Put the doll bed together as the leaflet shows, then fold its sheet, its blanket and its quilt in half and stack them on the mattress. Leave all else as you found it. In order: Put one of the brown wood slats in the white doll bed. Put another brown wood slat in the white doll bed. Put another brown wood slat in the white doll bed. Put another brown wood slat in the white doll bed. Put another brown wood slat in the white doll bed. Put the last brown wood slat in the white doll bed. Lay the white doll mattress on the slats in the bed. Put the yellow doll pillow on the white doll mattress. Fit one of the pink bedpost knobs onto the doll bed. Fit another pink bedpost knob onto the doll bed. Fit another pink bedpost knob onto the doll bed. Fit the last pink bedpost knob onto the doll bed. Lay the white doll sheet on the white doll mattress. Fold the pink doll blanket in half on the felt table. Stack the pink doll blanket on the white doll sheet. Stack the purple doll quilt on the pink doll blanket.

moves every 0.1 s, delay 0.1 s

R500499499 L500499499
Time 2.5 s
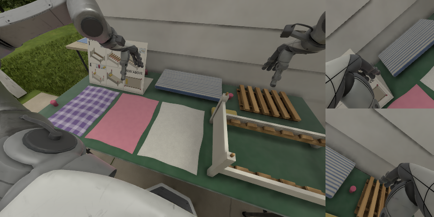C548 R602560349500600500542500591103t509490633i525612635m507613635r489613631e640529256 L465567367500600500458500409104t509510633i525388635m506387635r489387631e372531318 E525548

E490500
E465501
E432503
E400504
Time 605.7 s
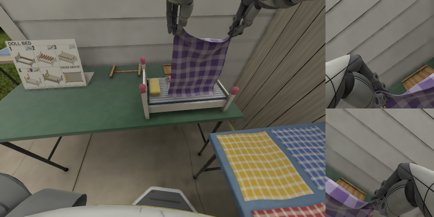C548 R563531373494593537490462592000t518546633i526555636m507547633r488551632e623481264 L511528367497592538510538408000t517458633i526449635m505451634r489449631e440458292 E506548

R498509510499500500500t504531484 L497510510499500500500t503472486
R498509510t504531484 L498510511499500500500t503472486
R498509511499500499500t504531484 L498510511499500500500t503472486
R497510512499500499500t504531484 L498510511499500499500t503472486
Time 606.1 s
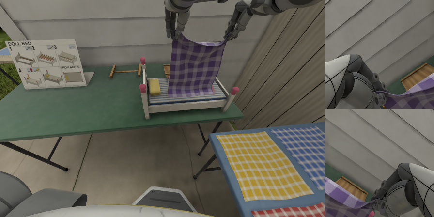C548 R563535377494593536490464593000t518546633i526555636m507547633r488551632e621482269 L510532371497593536510536407000t517458633i526449635m505451634r489449631e441461296 E506548

R497510512499500500500t504531484 L497510512499500499500t503472486
R498509512499500500500t504531484 L498510512499500500500t503472486
R498509512499500500500t504531484 L498510512498500500500t503472486
R498510512499500500500t504531484 L498510513t503472486e503509511
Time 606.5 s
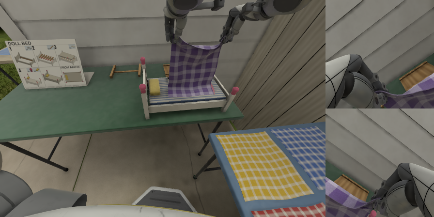C548 R562540384494594534489466593000t518546633i526555636m507546633r488551632e619483274 L510538377498594534511534407000t517458633i526449635m505451634r489449631e441464301 E506548

R498510512499500499500t504531484 L497511513499500499500t503472486e503509510
R498510512499500499500t504531484e491503515 L497510512499500499500t503472486
R497510513499500500500t504531484 L497510512499500500500t503472486
R497509512499500500500t504531484 L498510512499500500500t503472486
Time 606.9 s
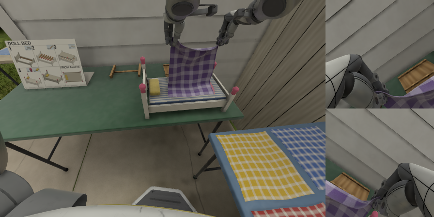C548 R562544389495595532489468594000t518546633i526555636m507546633r488551632e615484280 L509542383498595532511532406000t517458633i526449635m505451634r489449631e442468305 E506548

R498509512499500500500t504531484 L498510512498500500500t503472486
R499509512499500500500t504531484 L498509512t503472486
R498508512499500500500t504531484 L498508512499500499500t503472486
R497507512499500500500t504531484 L497508512t503472486
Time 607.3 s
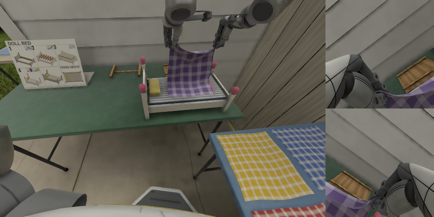C548 R561549395495596529489471595000t518546633i526555636m507546633r488551632e613487286 L509548389498596529511529405000t517458633i526449635m505451634r489449631e443472309 E506548

R497506512499500500500t504531484 L497507512499501499500t503472486
R498506512t504531484 L498506512t503472486
R498506511499500500500t504531484 L498506512499500500500t503472486
R498505511t504531484 L498506511t503472486
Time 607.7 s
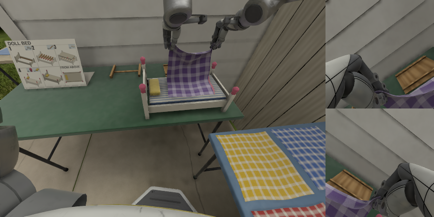C548 R561553401495596527489473596000t518546633i526555636m507546633r488551632e611491291 L509551395499596528510528404000t517458633i526449635m505451634r489449631e443476313 E506548

R498505511499500500500t504531484 L498506511499500500500t503472486
R498504510t504531484 L498505510499500499500t503472486
R498505509499500499500t504531484 L498505509499500499500t503472486
R498503507t504531484 L498503507t503472486
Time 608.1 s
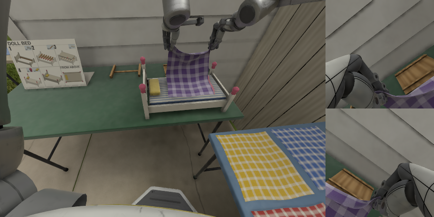C548 R560556406495597525489475596000t518546633i526555636m507546633r488551632e609494296 L508554400499597526511526404000t517458633i526449635m505451634r489449631e443480317 E506548

R498502505t504531484 L498502505499500500500t503472486
R499501503t504531484 L499501503t503472486
R499500501500500500500t504531484 L499500502t503472486
R499499500t504531484 Lt503472486
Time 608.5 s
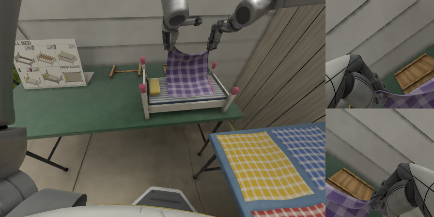C548 R560557409496597524488475596000t518546633i526555636m507546633r488551632e608496298 L508556403499597524511524404000t517458633i526449635m505451634r489449631e444482318 E506548

Rt504531484 Lt503472486
Rt504531484 Lt503472486
Rt504531484 Lt503472486
Rt504531484 Lt503472486
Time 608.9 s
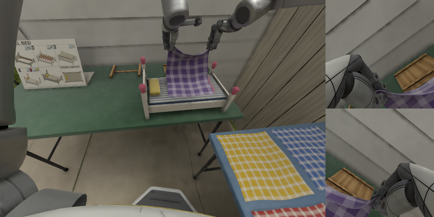C548 R560557409496597524488476596000t518546633i526555636m507546633r488551632e608497299 L508556403499597524511524404000t517458633i526449635m505451634r489449631e444482319 E506548

Rt504531484 Lt503472486
Rt504531484 Lt503472486
R500499498t504531484 Lt503472486
Rt504531484 Lt503472486
Rt504531484 Lt503472486
Rt504531484 Lt503472486
Rt504531484 Lt503472486
Rt504531484 L499500498t503472486
R499500497t504531484 L499501496t503472486
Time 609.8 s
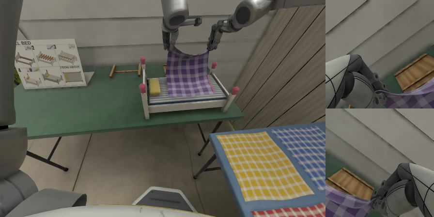C548 R561557409496597524488475596000t518546633i526555636m507547633r488551632e608497299 L508556403499597524511524404000t517458633i526449635m505451634r489449631e444482319 E506548

R499502495t504531484 L499502495t503472486
R499503493499500500500t504531484 L500503494t503472486
R500503491t504531484e499498500 L500504492499500500500t503472486
R500504491t504531484e499497499 L500505490t503472486
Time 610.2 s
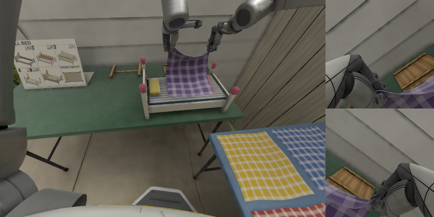C548 R561559408496597524488476596000t518546633i526555636m507547633r488551632e609496298 L508557402499597524511524404000t517458633i526449635m505451634r489449631e444482318 E506548

R500505490t504531484e501500499 L500506489t503472486
R500507489499500500500t504530484 L500507489499500500500t503472486
R501507488t504530484 L500508490t503472486
R500508488t504531484 L500509490t503472486e504501501
